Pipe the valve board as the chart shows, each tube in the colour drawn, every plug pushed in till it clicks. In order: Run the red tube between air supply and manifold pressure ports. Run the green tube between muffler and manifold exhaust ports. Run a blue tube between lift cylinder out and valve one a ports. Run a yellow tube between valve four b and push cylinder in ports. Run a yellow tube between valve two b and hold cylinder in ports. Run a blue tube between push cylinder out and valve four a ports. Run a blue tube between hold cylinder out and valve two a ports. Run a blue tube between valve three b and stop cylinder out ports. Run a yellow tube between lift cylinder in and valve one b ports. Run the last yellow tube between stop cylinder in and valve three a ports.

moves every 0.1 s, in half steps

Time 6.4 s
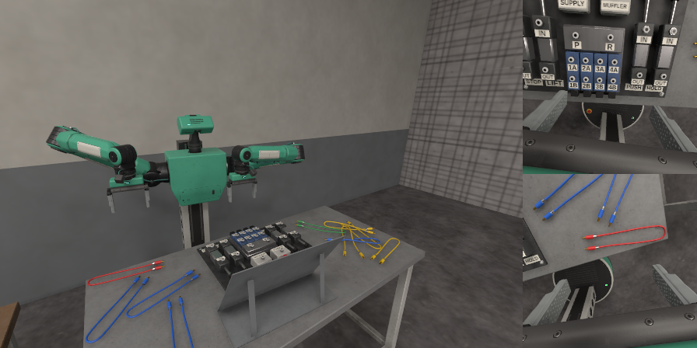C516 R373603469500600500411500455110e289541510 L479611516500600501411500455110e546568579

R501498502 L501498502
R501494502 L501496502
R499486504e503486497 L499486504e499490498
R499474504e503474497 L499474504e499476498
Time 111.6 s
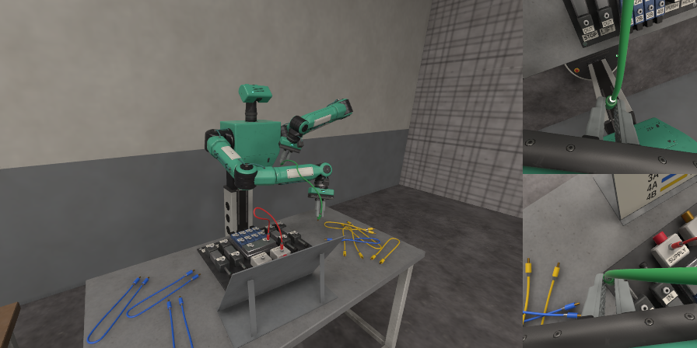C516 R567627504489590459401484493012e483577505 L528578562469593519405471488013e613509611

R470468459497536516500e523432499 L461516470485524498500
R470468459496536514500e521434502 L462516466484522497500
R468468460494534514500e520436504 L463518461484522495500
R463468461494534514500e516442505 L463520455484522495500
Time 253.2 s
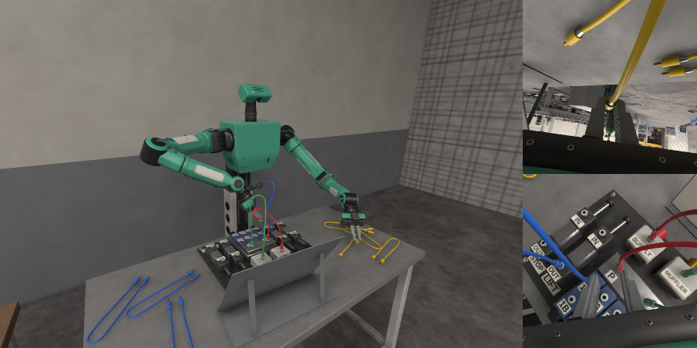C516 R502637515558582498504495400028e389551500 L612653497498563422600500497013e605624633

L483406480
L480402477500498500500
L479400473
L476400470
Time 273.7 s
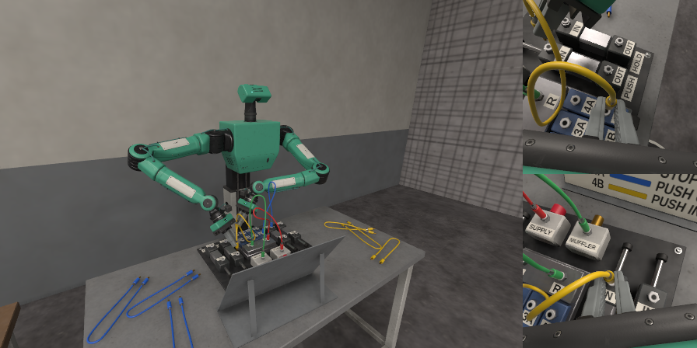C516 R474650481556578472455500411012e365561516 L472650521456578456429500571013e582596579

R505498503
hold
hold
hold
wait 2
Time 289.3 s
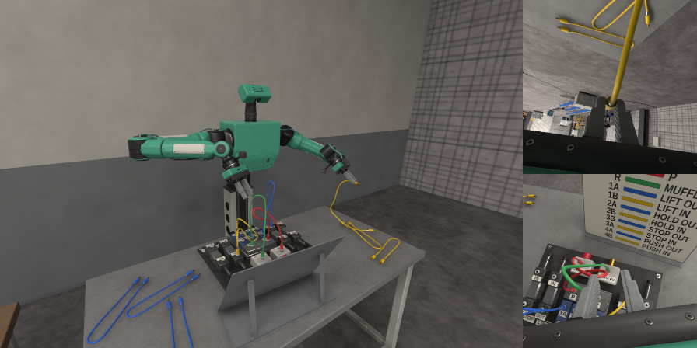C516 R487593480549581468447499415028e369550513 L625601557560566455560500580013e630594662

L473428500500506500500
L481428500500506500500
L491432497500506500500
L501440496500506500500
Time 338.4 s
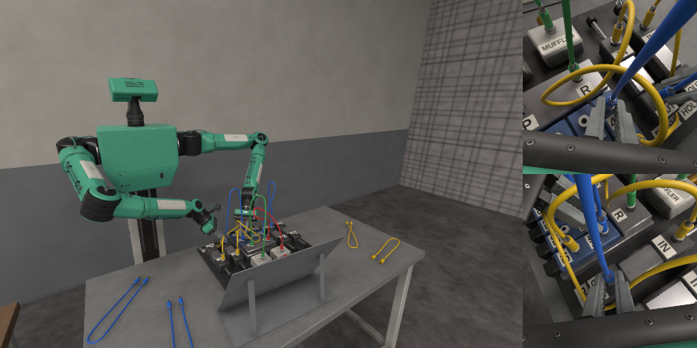C516 R458658505562578511516501401012e369581434 L479659511490577437401500515013e495559618

hold
R498494501 L496494501
hold
hold
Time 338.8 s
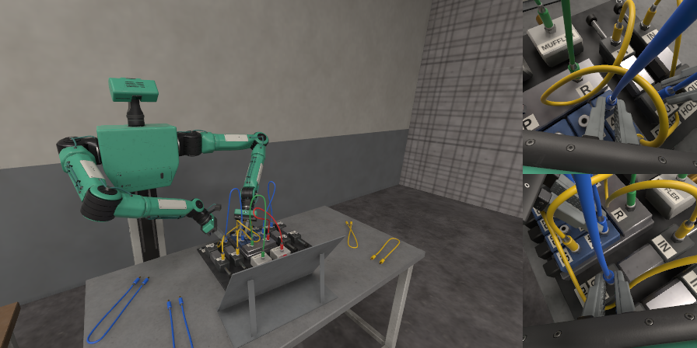C516 R458658505561578511516501401012e369581434 L479658511490578438401499515013e495559618

R496494499499500498516 L496494501499500498515
hold
L496496501
hold
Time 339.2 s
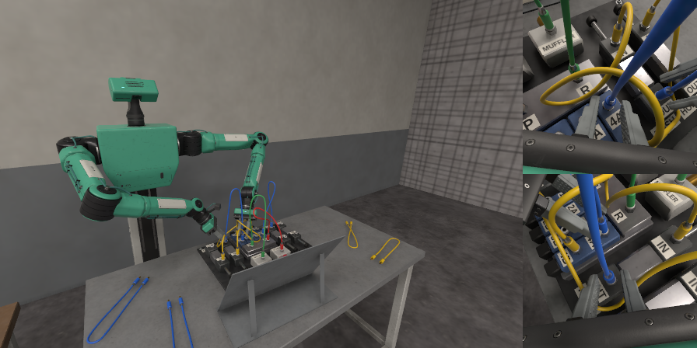C516 R458657505562578511516500401028e369581433 L479658511490578438401500515028e495559618

R496498501 L498500501
R485484498 L497496503
R474464496 L498492507
R465440494 L497488509
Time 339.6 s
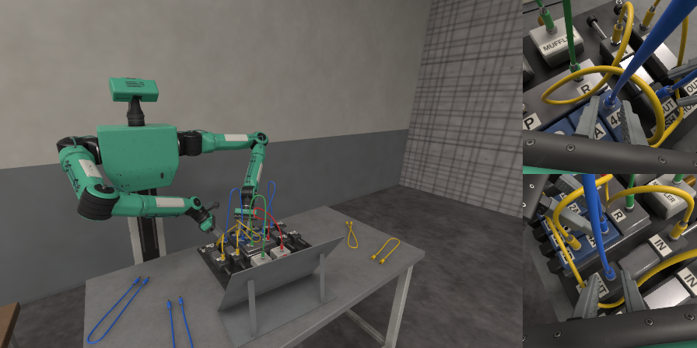C516 R456654505562578511516500401028e367579431 L479657512490578438401500515028e494558619

R465420496 L497484511
R478406496 L498482513
R492396500 L500482515
R498394501 L501480516
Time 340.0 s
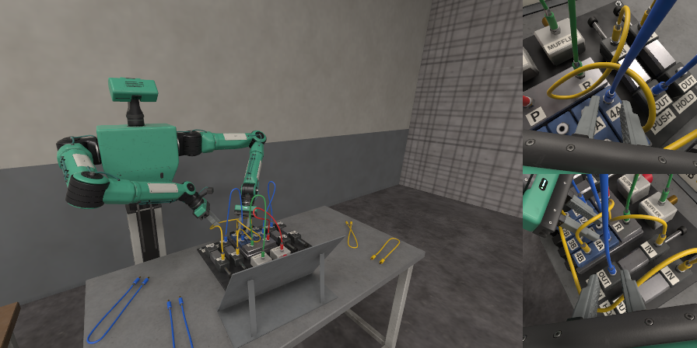C516 R451635504562578511516500401028e365565426 L480654514490578438401500515028e491557624

R498394501 L500476519
R497394499499502503500 L498472520
R493394498501504502500 L498472521
R484404490506508506500 L499472523
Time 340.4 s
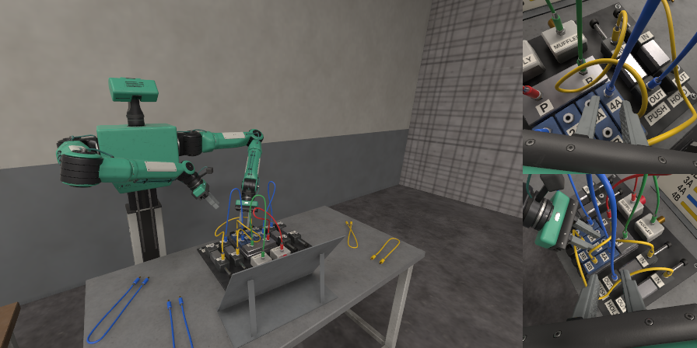C516 R451612504561578510515500401028e365548425 L480649519490578438401500515028e487556631

R475420481512514511500 L501470523
R466458473516518516500 L501468523
R459498469519522519500 L501470523
R458522467519524521500 L501470523
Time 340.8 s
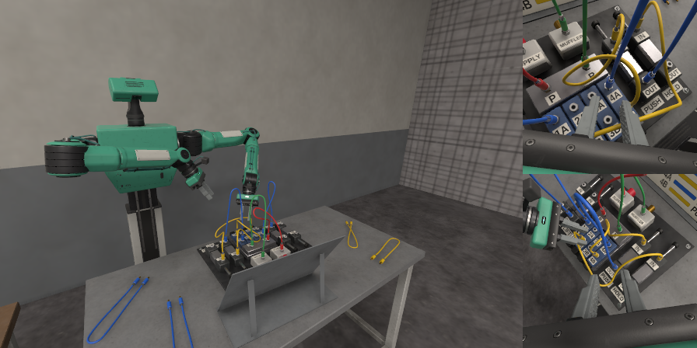C516 R445602499554584511501512401028e358542421 L481642524490578438401500515028e480554639

R458530467519524521500 L500470521
R458532467519524521500 L500468519
R456532468519524519500 L499466517
R456532468521524519500 L498464513e476502522
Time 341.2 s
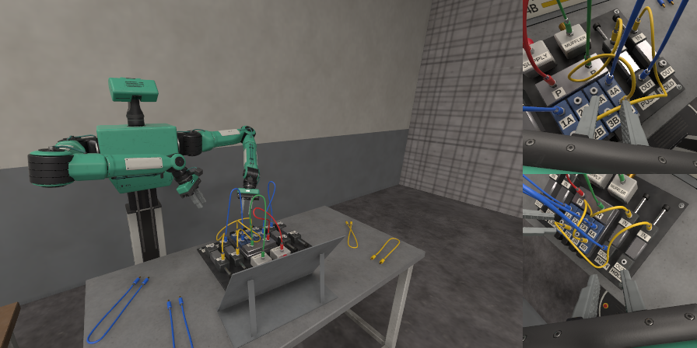C516 R436609491543589515481526405028e350547416 L482636528490578438401500515028e474552645

R456530468521524521500 L499462509e478506517
R457530469519522521500 L497462505
R457530469519522521500 L498462501
R458532471521524521500 L498462501
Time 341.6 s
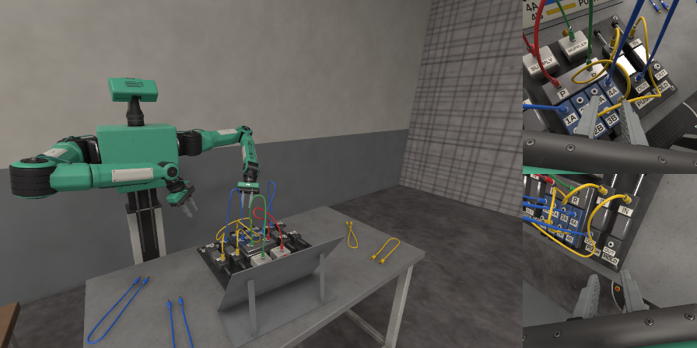C516 R427616484532592523460535415028e341554411 L482628529490578438401500515028e470553649

R459530469521524519500 L498460501502500499500
R459528469519522519500 L496460501
R457528469519522521500 L496462499502500499500
R459530469519524521500 L498462501
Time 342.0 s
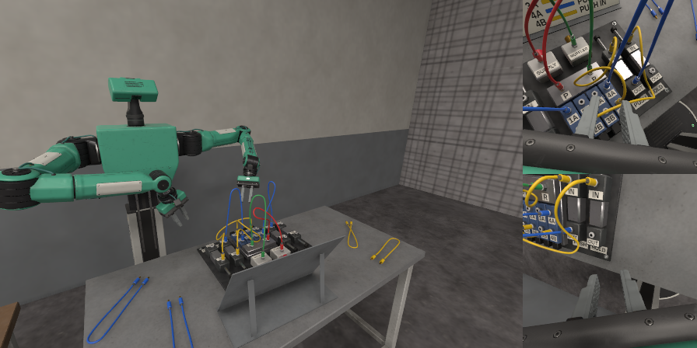C516 R419623478523592532441539430028e331560407 L482620529491579439401500515028e468552650

R459530469521524521500 L499462498502500499500
R459528469521522521500 L501462496e502512499
R460528466519522521500 L502464493501502502500e505510494
R461528468519522519500 L507466489e514508491
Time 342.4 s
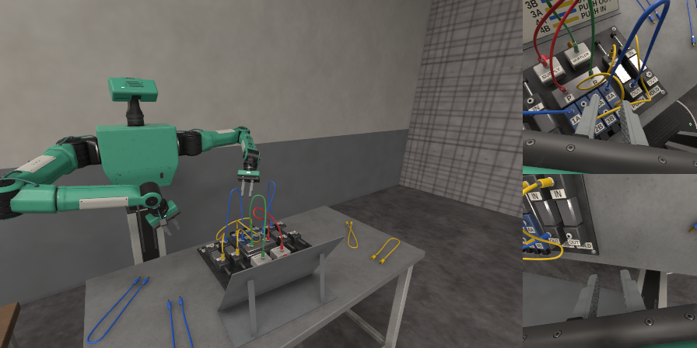C516 R411629470515589543424538448028e320566405 L483612528490579440401499516028e467554651

R461528468521524519500 L512468484e521506487
R460528466521524521500 L513472481499500503500e525506480
R461526468519522521500 L514476477
R461526468519522521500 L516480476499502503500
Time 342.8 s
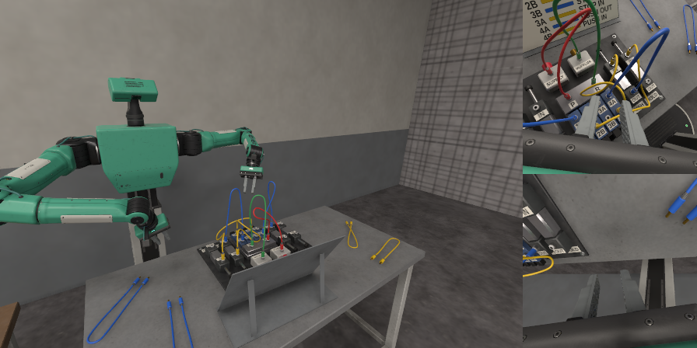C516 R402635463511584554411532468028e310572405 L486606524488579439401498516028e471554648

R461528468521522521500 L518482476497502505500
R463528468521522521500 L518482476
R463526468519522521500 L516482476497500503500
R463526468519522521500 L512484479
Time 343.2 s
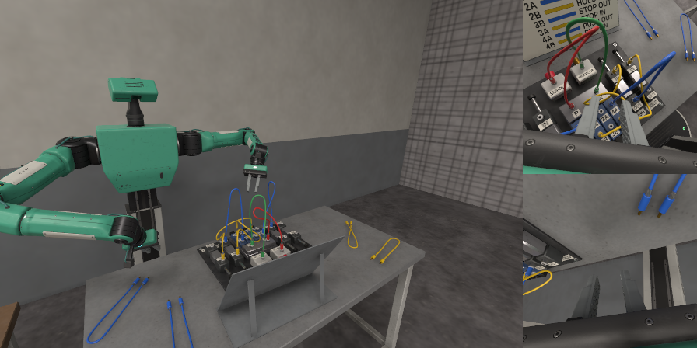C516 R395642456508576565403521488028e301577405 L490603519485577438402495517028e476555643

R461526468519522521500 L511486482499500503500
R463526468521524519500 L510488484
R465528469519522519500 L510490486498500501500
R471544480516518516500e487518506 L507490489498500501500
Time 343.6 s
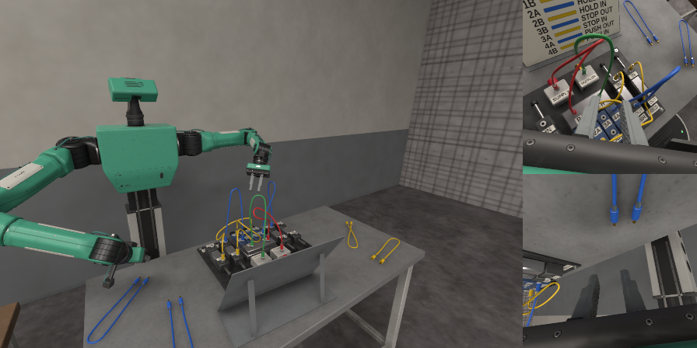C516 R387648449509567574400506507028e294582407 L493601515484576438402494517028e480555640

R478556490512512513500e499526509 L505490490499500503500
R487554500506506506500e505530509 L504492492
R495542506 L503494495
R497522505 L499496498
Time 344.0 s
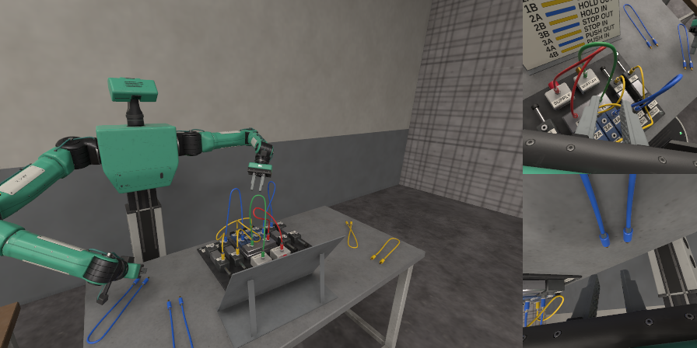C516 R385659448510563577401500513028e294587409 L495599513483576437402493517028e481555638

hold
hold
hold
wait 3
L497498503
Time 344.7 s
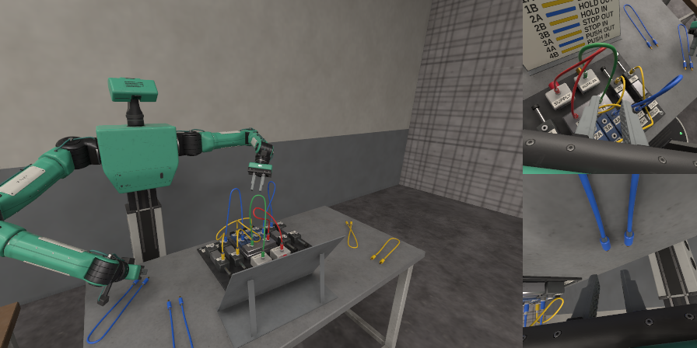C516 R385660448510563577401500513028e294587409 L495599513483576437402493517028e481555638

hold
hold
hold
R499518509500502500500
R501538516
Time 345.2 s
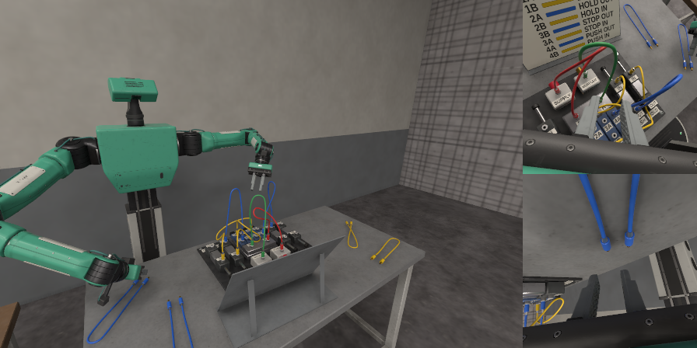C516 R385661449510563577401500513028e294588409 L495599513483576437402493517028e481555638

R500548519
R500544515500502500500
R499540509
R497534503
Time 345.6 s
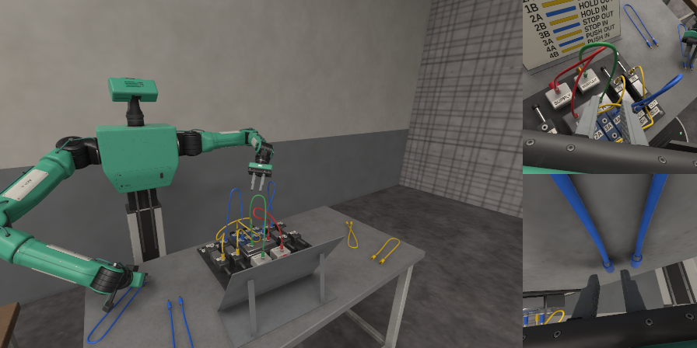C516 R385671452511563577401500514028e297594411 L495599513483576437402493517028e481555638

R496520501
hold
hold
R498498501500500500472
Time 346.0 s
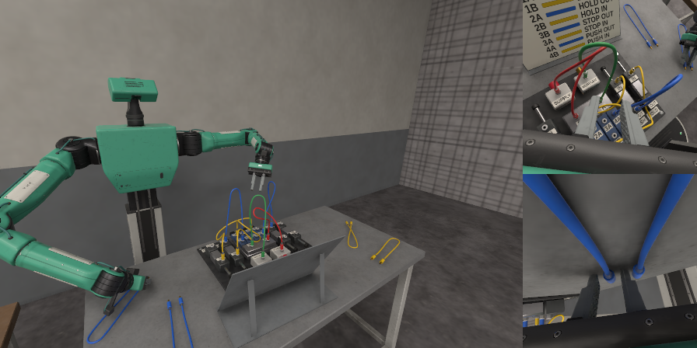C516 R385674452511563577401500514028e297595412 L495599513483576437402493517028e481555638

hold
hold
hold
R496498501
R497488503
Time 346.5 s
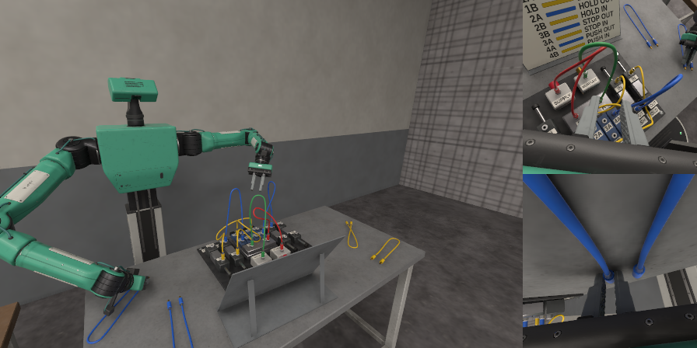C516 R385674452511563577401500514012e297595412 L495599513483576437402493517028e481555638

R497476503
R497462505e495478491
R495454506e493472490
R495448510
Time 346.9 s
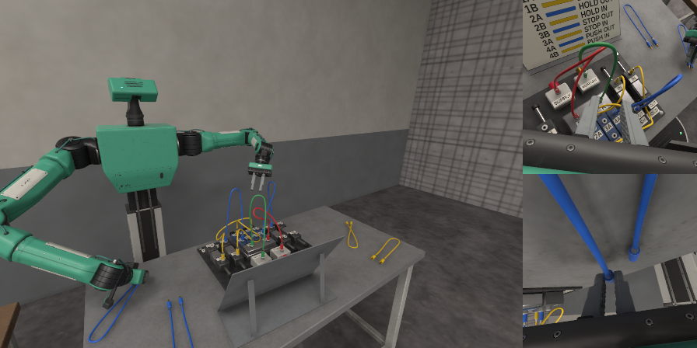C516 R385667453511563577401500514012e296591410 L495599513483576437402493517028e481555638

R493444513
R493434517
R494424521
R491414526502498499500
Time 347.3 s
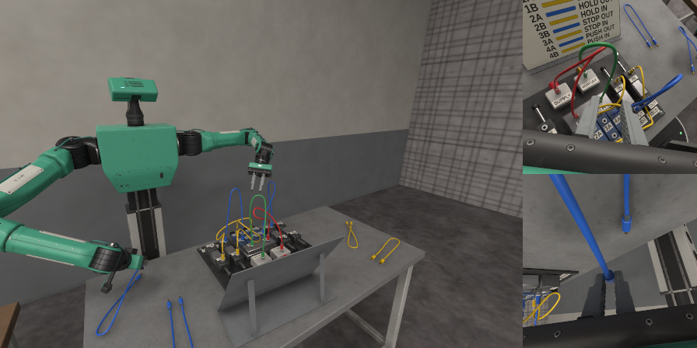C516 R384653456511563577401500514012e292585408 L495599513483576437402493517028e481554638

R489406533e486454488
R487402538500498500500
R487400540500498500500
R488400542500496500500
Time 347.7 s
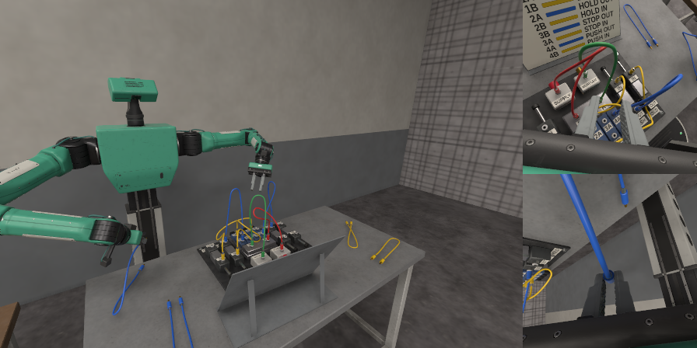C516 R382632464510563577401500513012e288575406 L495599513483576437402493517028e481555638

R486402542
R486408542502496499500e500458494
R487416540
R489424537
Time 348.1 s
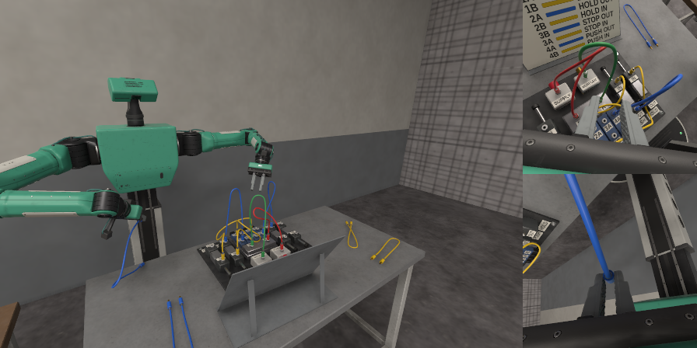C516 R380612473508563577401500511012e287566404 L495599513483576437402493517028e481555638

R488428535500498500500
R489428533500496500500
R491428530e511462496
R493432523502496499500
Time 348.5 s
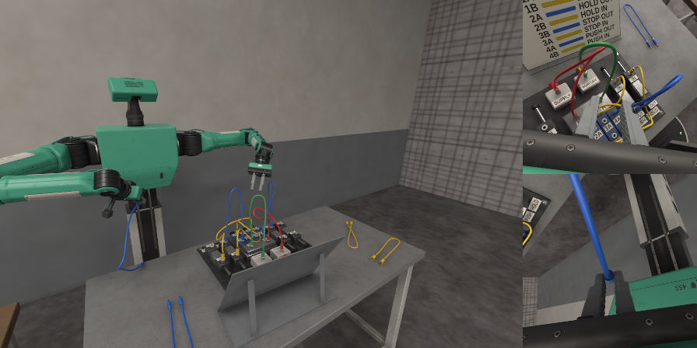C516 R378597480507563577400500509012e288559404 L495599513483576437402493517028e481555638

R492440515
R495446510
R496448508500498500500
R496448508500496500500
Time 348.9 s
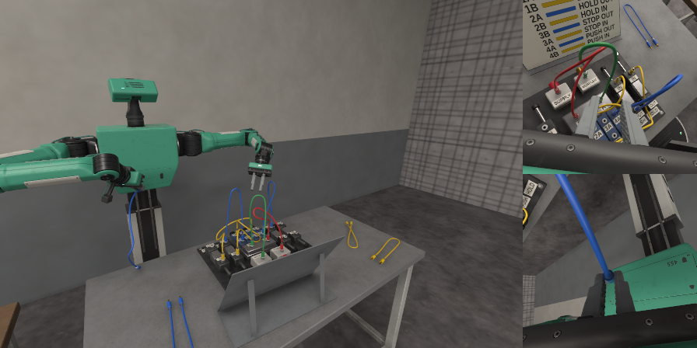C516 R378585482506563577400500507012e289553404 L495599513483576437402493517028e481555638

R497450505e508474500
R502452506500496500500e512472498
R507454508500496500500
R516462512500492500500
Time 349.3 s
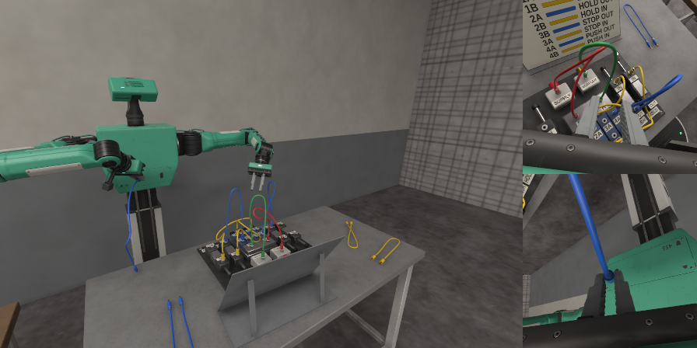C516 R379575484503563577400500504012e293548403 L495599513483576437402493517028e481554638

R525470513500490500500
R525474513
R520474510500496500500
R513476508
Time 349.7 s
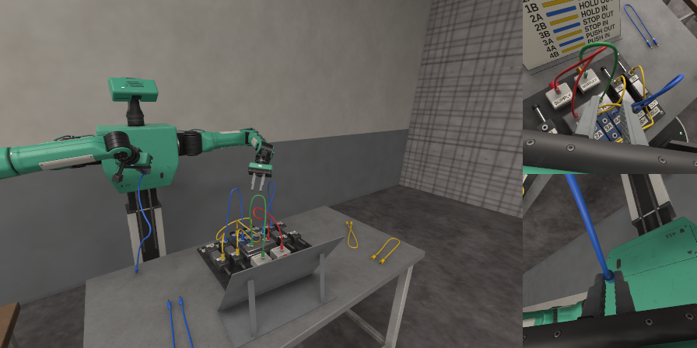C516 R385569486499563578400500499012e302545403 L495599513483576437402492517028e481555638

R509480508500498500500
R516488510500494500500
R525494513499492498500e545496503
R525498513500494500500e541494504
